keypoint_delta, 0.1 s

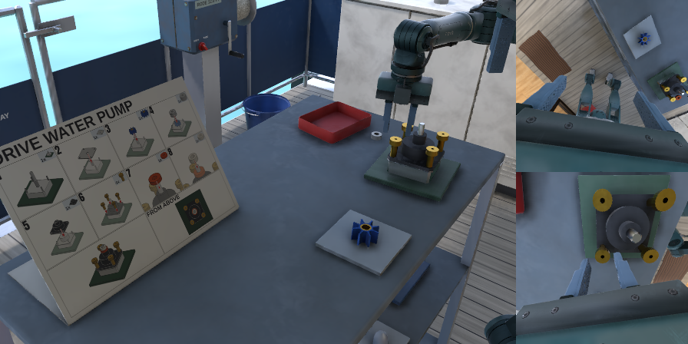R 318 522 1029, 0 100 1, 94 0 -33, 38. L 335 242 614, 0 100 0, -9 0 100, 110. Base. Camera 1510, 0 53 85, 100 -1 0

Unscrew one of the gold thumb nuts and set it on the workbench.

R501508500500500500500500500 L500500500 B500500500
